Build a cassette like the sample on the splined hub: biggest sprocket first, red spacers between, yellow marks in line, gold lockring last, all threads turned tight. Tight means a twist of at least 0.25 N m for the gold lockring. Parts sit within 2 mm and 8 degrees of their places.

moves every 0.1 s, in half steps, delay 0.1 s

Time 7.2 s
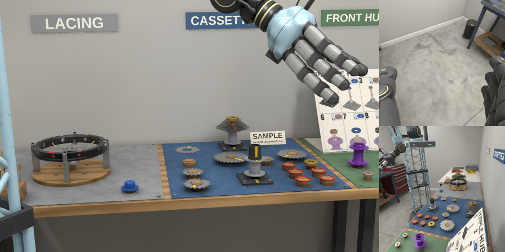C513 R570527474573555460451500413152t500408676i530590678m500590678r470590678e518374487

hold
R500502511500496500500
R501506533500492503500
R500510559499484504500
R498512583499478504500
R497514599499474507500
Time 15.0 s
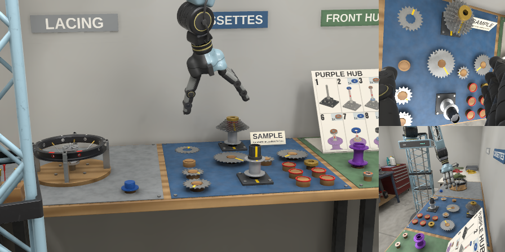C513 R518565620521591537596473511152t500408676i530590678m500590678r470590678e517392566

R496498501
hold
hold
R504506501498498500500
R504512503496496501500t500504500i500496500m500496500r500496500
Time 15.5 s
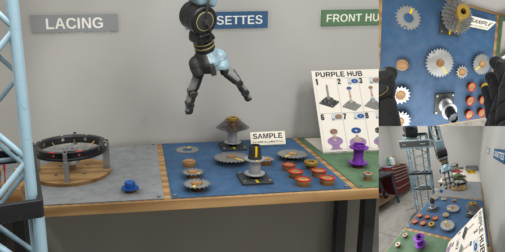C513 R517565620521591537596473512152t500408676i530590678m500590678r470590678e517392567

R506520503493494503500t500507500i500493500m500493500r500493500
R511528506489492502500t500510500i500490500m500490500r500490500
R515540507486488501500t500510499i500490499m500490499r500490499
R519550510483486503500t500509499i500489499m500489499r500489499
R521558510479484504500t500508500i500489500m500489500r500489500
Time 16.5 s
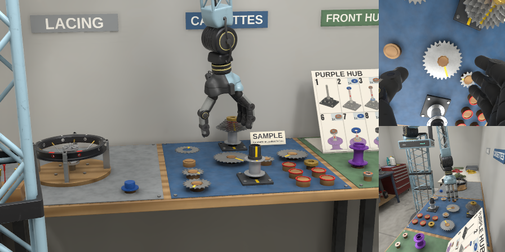C513 R525588624508599515591487539112t500428676i530564678m500564678r470564678e501410585

R519552510484484507500t500499500i500498500m500498500r500498500
R517544507487488506500t500505501i500494500m500494500r500494500
R513536505491492504500t500500501i500498500m500498500r500498500
R507530503493494503500t500505500i500499500m500499500r500499500
R506520501t500506499i500498500m500498500r500498500
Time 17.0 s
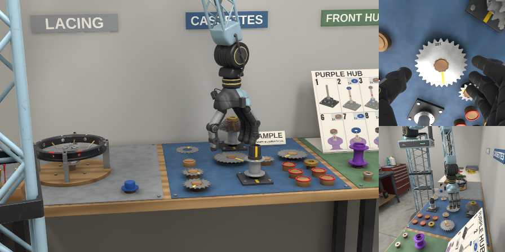C513 R530602626500600501586499552101t500434677i530559678m500559678r470559678e495429592

R502514500500498500500t500512499i500495500m500495500r500495500
R502506500t500501499i500501500m500501500r500501500
R500502500500498500500t500499500
Rt500496500
hold
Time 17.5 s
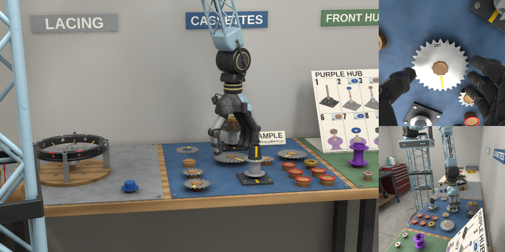C513 R530605626500600500585500553096t500440676i530559678m500559678r470559678e495431592

hold
hold
R502500500
hold
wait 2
R500506500
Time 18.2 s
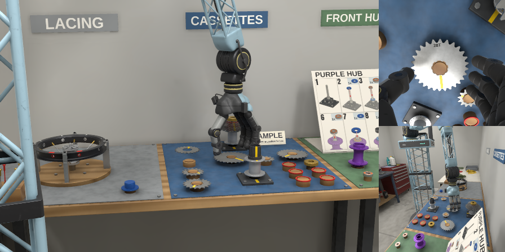C513 R530605627500600500585500553097t500438676i530559678m500559678r470559678e495431592

R500512498
R500518498
R500520498
R498516498
R500510500
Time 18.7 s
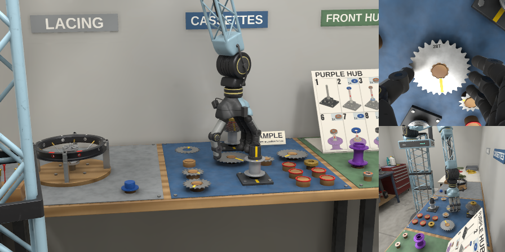C513 R530609626500600500585501553097t500438676i530559678m500559678r470559678e496435592

hold
R500502500
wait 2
Rt500506500i500496500r500496500
Rt500509500i500493500r500493500
Rt500512500i500490500r500490500
Rt500510500i500489500m500499500r500489500
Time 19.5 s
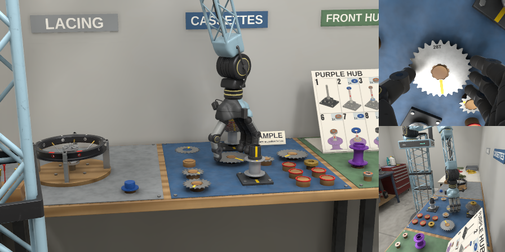C513 R530609627499600500585501553093t500444676i530554678m500560678r470553678e496436592

Rt500508500i500501500r500488500
Rt500499500i500498500m500496500r500498500
Rt500503500i500496500m500495500r500498500
Rt500506500i500494500m500493500r500497500
Rt500508500i500494500
Rr500497500
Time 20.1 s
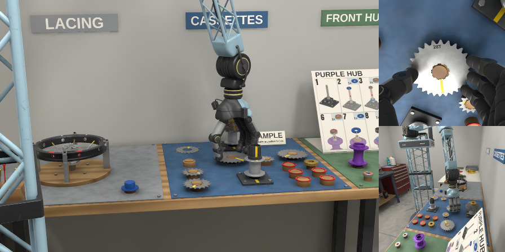C513 R530609627500600500585500553085t500446676i530549678m500554678r470548678e496435592

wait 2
R500490498
R501474496500502500500
R505450483500508500500
R511432463500514500500
R520426439500524500500
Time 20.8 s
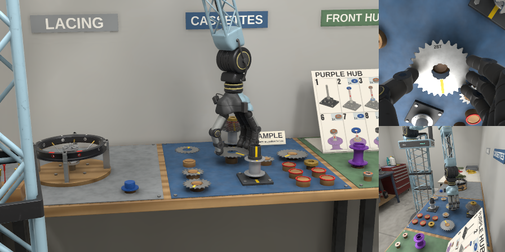C513 R531600623500600500587500549084t500446676i530550678m500554678r470548678e497426590

R525430419500532500500
R528434407498536502500
R528436406498538502500
R529452402500540502500
R529472400500540500500
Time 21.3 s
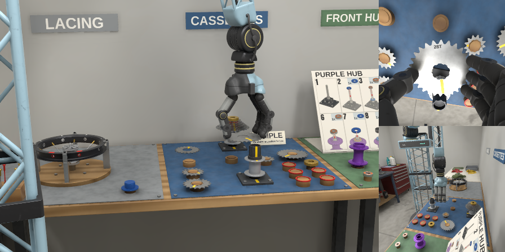C513 R538584600500600501598500519084t500446676i530550678m500554678r470548678e507405580

R528488407498536502500
R522496425498528502500
R515506454500518500500
R507514475500510500500
R502512488
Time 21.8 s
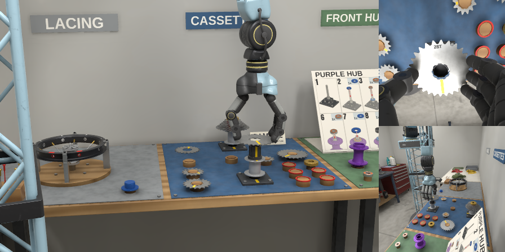C513 R543584584500600501600500496084t500446676i530550678m500554678r470548678e518403571

hold
hold
R500498500
hold
R500504500500502500500
